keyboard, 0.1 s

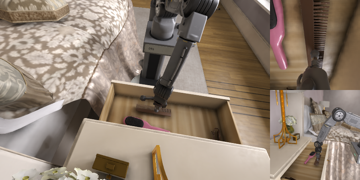R 159 673 362, 0 100 0, -7 0 100, 0. Camera 1357, 4 80 60, 100 -5 0

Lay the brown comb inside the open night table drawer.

> f1
